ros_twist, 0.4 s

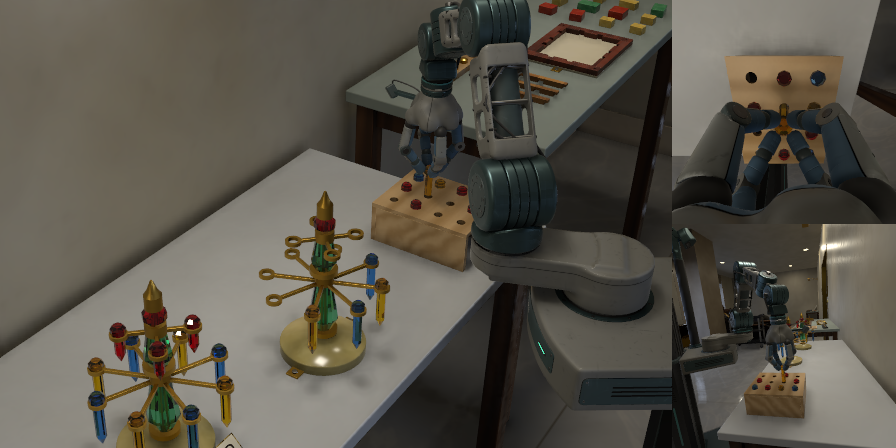R 291 -441 158, 0 -1 -100, -99 -17 0, 18, tips 0 -19 157, 18 0 157, 0 18 157, -19 0 157. Base. Camera 561 1346 1142, -4 -85 -53, -100 4 2

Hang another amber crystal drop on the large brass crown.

twist: {linear: {x: 0.036, y: 0.054, z: 0.148}, angular: {x: 0.01, y: 0.00, z: -0.02}}
gripper: {position: 0.003}
thumb: {thumb_x: 0.000, thumb_y: 0.000, thumb_z: 0.000}
index: {index_x: 0.000, index_y: 0.000, index_z: 0.000}
middle: {middle_x: 0.000, middle_y: 0.000, middle_z: 0.000}
ring: {ring_x: 0.000, ring_y: 0.000, ring_z: 0.000}
cmd_vel: {linear: {x: 0.000, y: 0.000}, angular: {z: 0.000}}
